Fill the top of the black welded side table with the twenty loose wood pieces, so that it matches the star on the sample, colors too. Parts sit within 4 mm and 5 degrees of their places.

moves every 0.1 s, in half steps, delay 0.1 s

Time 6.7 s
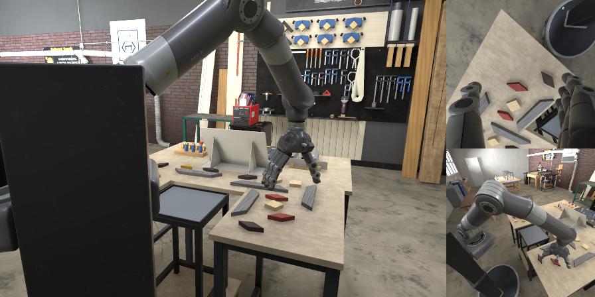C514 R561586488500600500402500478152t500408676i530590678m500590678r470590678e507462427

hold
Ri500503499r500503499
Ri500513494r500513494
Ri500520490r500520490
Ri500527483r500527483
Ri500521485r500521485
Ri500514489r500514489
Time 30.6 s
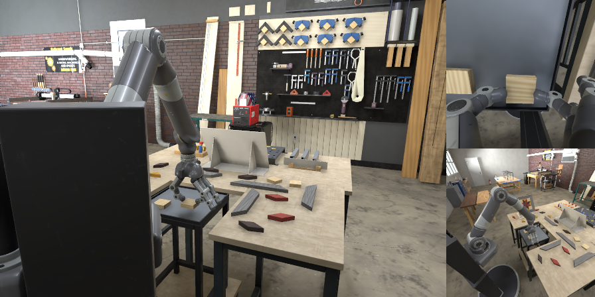C514 R468625527503600498593497462048t500463659i530613666m500534662r470613666e445482467

hold
R500498500502500499500
hold
hold
Ri500500499
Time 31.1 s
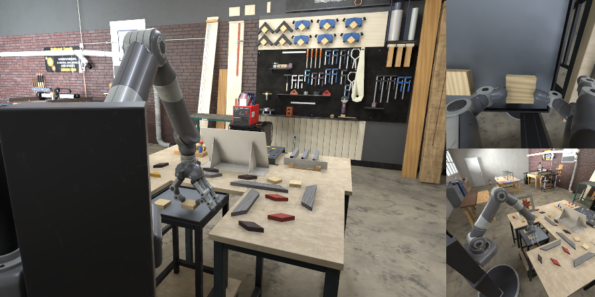C514 R468626528503600499592497462048t500463659i530613666m500534662r470613666e445482467

hold
Ri500500499
hold
hold
R502506499502500499500i500500501
R500512497503500498500
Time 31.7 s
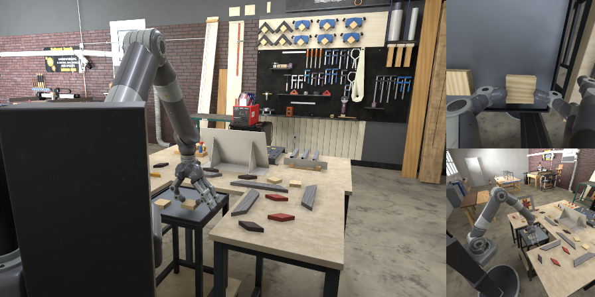C514 R468626528503600499592497462048t500463659i530613666m500534662r470613666e445482467

R499518498
R500520500
R500518500
R500514500
hold
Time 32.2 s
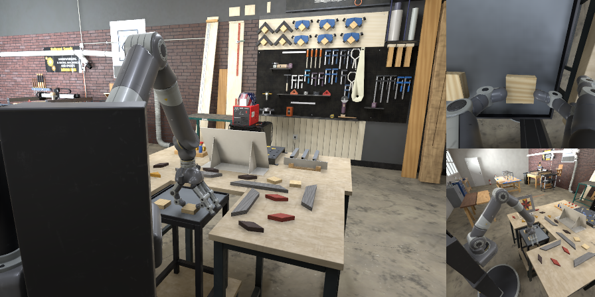C514 R468631527504600500592496462048t500463659i530613667m500534662r470613666e445484469

hold
R500500500
hold
hold
Rm500499500
Rt500499501m500501501
Rt500498504m500502504
hold
Rm500501502
hold
Rt500500499
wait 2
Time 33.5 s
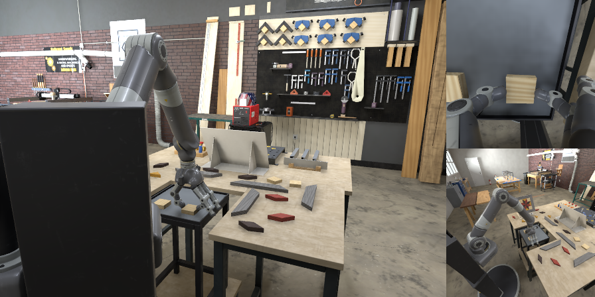C514 R468631527504600500592496462052t500461663i530613667m500537665r470613666e445484469

R502484499t500504498i500510492m500495499r500510492
R506466495500504500500i500507494r500508494
R529458483500520500500i500504497m500495499r500504497
R554462469500538503500t500502499i500498501m500497499r500498502
R572474460500548503500t500501497i500505496m500501496r500505496
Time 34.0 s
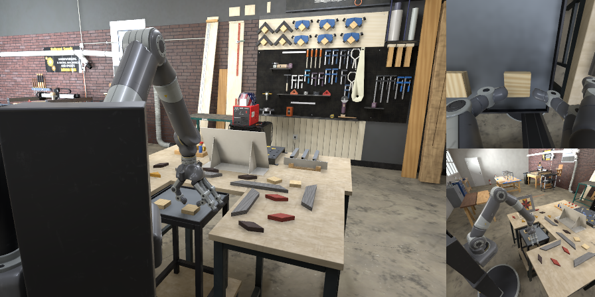C514 R471625526504600500590496456044t500464661i530619661m500532664r470620661e445481466

R582488453497554502500t500501498i500506495m500501496e532492486
R582498453497554502500m500501497
R582502455498552501500t500507498i500499501m500491496r500499500
R549502472497532500500t500501500i500501499m500499500r500500499
R513500490499510498500t500499500m500502501r500501499
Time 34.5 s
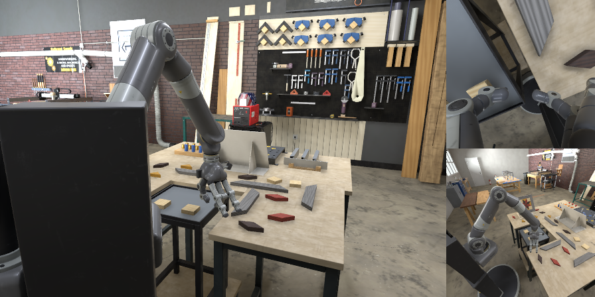C514 R493622513501600498557497418040t500467658i530624658m500530659r470624658e453479462

hold
hold
hold
R514500492500510500500
R529500483500520500500
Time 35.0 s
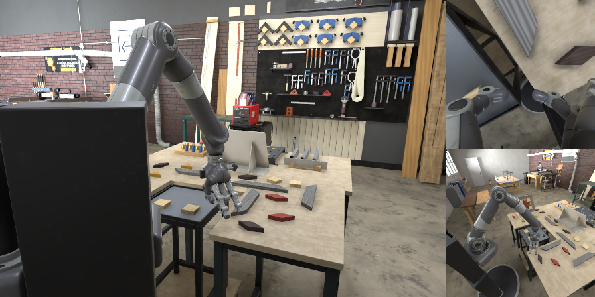C514 R495622512502600497553497415042t500466658i530625657m500532660r470625657e453479462

R549502472498530501500
R563502464498540501500
R571500461497546500500
R571500458497548500500
R567502459497546500500
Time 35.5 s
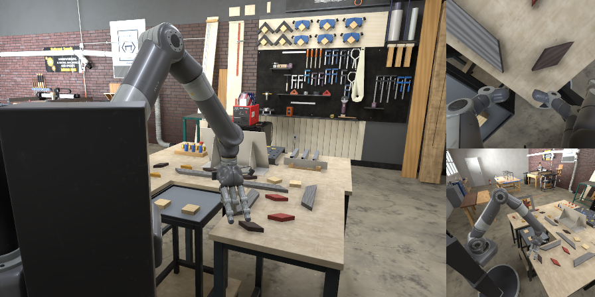C514 R509622504500600496523496403042t500466658i530625657m500532660r470625657e458481462

R565502463497542500500
R554502469499536498500
R542504476499530498500
R528506484499518498500
R516508491499510498500
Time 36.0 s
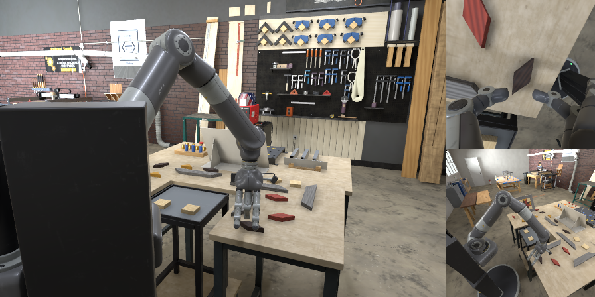C514 R525623494498600494485494401042t500466658i530625657m500532660r470625657e465484464

R508506497
hold
hold
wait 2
R500510500
R498524501
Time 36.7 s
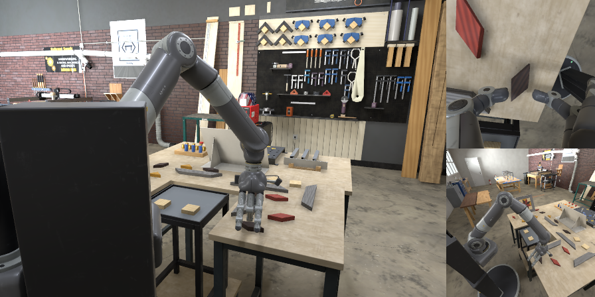C514 R527624493499600493480493402042t500466658i530625657m500532660r470625657e466486465

R498530501e514516509
R500530500498500501500e514516509
R500524500e510514507
R498518501
hold
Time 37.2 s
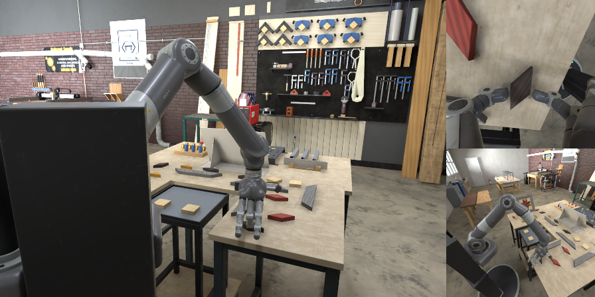C514 R527631493498600493480492402042t500466658i530625657m500532660r470625657e469490468

R499502498
hold
hold
hold
R502498499502500499500t500506500m500495500
hold
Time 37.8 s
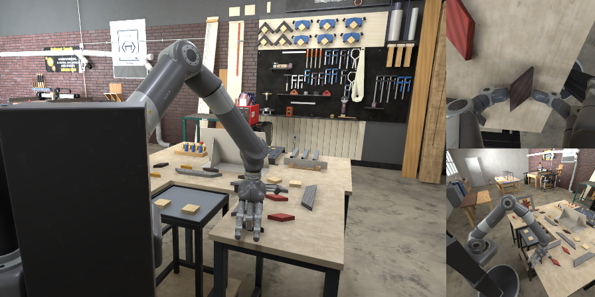C514 R527633493498600493480493402042t500466658i530625657m500532660r470625657e469490468

Rm500495500
Rt500503500m500495500
Rt500499500i500499501m500498499r500499501
R500498500i500494505m500497498r500495504
R500496500t500501499i500493506m500496498r500493506
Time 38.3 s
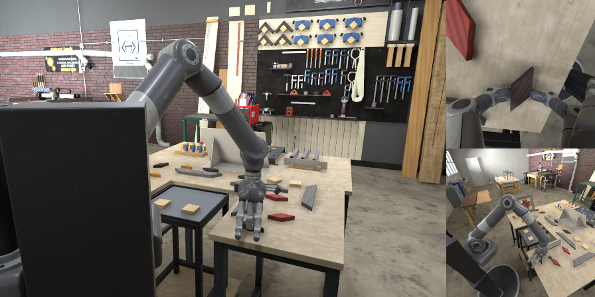C514 R527632493499600493480493402033t500471658i530624657m500527660r470624657e469490467

R500496500i500492506r500493506
R500492500i500492506m500498500r500492506
R500486500i500493505r500495504
R499476498r500497502
R497466500i500497502m500497499r500497502
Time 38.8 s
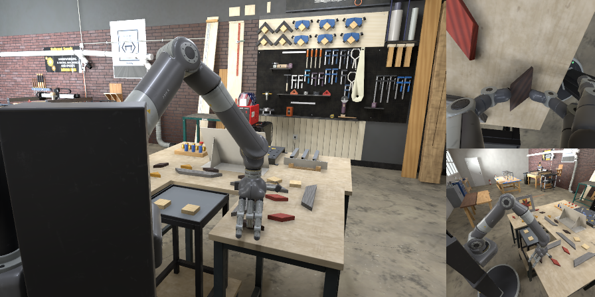C514 R527630493499600493480493402033t500470658i530613666m500526660r470614666e468489467

R498460501
R500460500
R502468499
R500478500
R500488500
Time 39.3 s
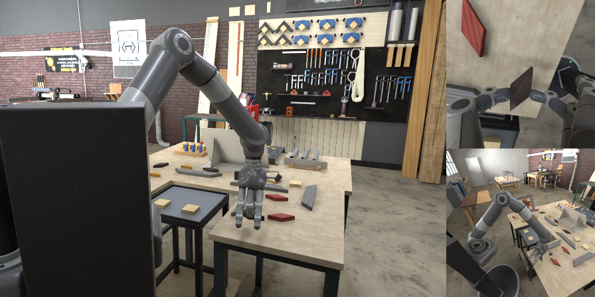C514 R527620493499600494480493402033t500470658i530611667m500526660r470612667e465483463

hold
hold
hold
R487500515500496500500
R470500533500492500500
R450500550500486500500i500501499
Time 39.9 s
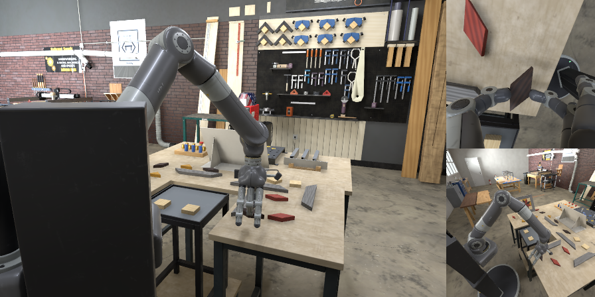C514 R526619494499600494482493402033t500470658i530611667m500526660r470612667e464483463

R437500563500480500500i500502499m500498499r500501499
R430500573502478499500r500502499
R427502576503478500500i500502499r500502498
R427500573501478502500i500501499e474506515
R429500575501478502500i500501499r500501499
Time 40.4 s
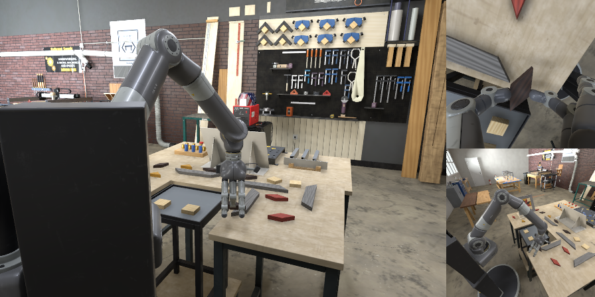C514 R509619512500600494500494400033t500470658i530613666m500526660r470613666e454484467

R429500575501478502500
R427502576501478502500i500501499
R429500575502478499500r500501500
R430500573502478499500
R429502572503478500500
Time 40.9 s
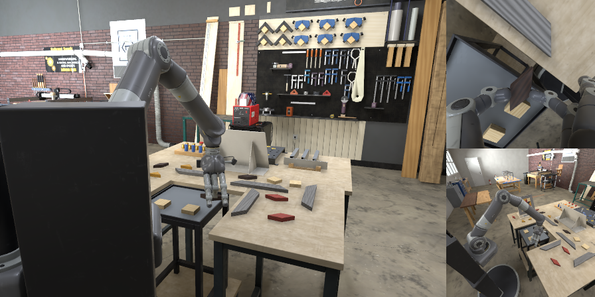C514 R489619533501600494521494402033t500470658i530614665m500526660r470615665e445488473

R435508567501480502500i500501500r500501499
R450518553501484502500r500503498
R465528537503488500500
R482528519r500500499
R494520505i500501499r500500499
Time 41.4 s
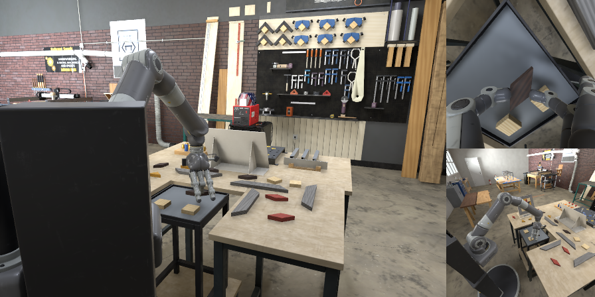C514 R473623549501600495538495407033t500470658i530616664m500526660r470618663e439496480

R500510500r500499501
R502504499500500500500
R502500499i500499500r500498502
Rr500500499
hold
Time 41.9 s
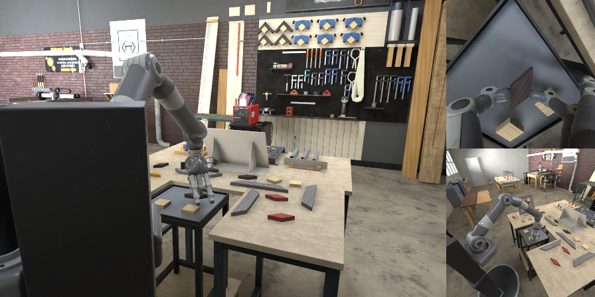C514 R472626550501600496538495408033t500470658i530616664m500526660r470617664e439498481

Rr500499500
hold
hold
R498508501e506502501
R498516501
R500518500499500498500
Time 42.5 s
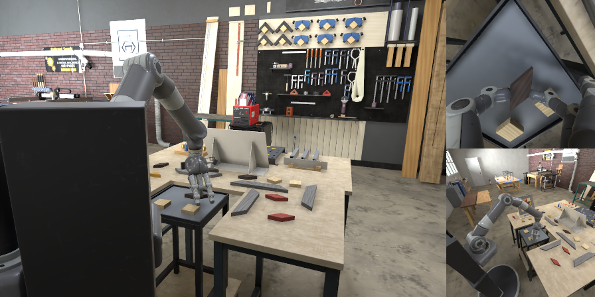C514 R472627550502600496538495408033t500470658i530615664m500526660r470615664e440498481

R500518500
R497516500
R500514500
hold
hold
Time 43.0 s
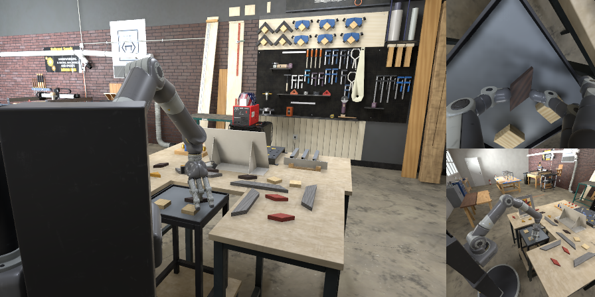C514 R472632550502600495538495408033t500470658i530615664m500526660r470615664e440501483

hold
hold
Rm500499500
Rt500501500
Rt500499500m500501500
Rt500497500m500502500
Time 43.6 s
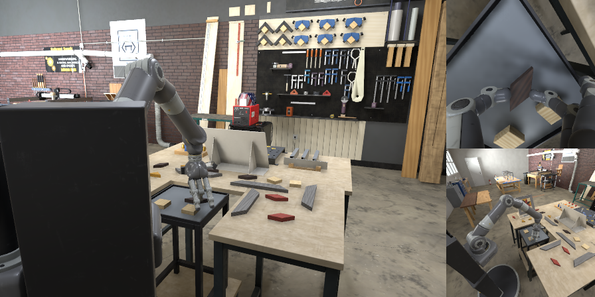C514 R472632550502600495538495408033t500471658i530615664m500526660r470615664e440501483

Rt500496500m500504500
Rt500497500i500504497r500504497
Ri500507495r500506495
Ri500507495r500507495
Ri500505496r500506496
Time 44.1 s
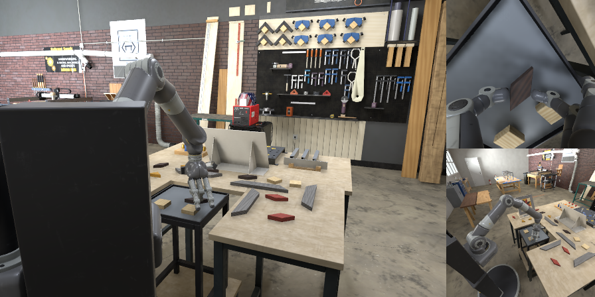C514 R472632550502600495538495408040t500467657i530619662m500530660r470618662e440501483

Ri500503498
Rr500501499
Ri500501499
Rr500502498
R500498500m500501499
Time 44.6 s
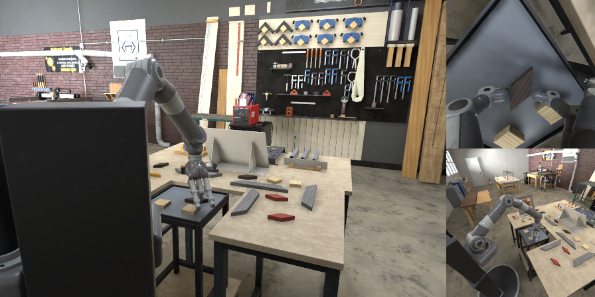C514 R472632550502600495538495408040t500467658i530624658m500530661r470622659e440501483

R502484499
R509466496m500501500
R535460483
R565468470
R583482464500502500500
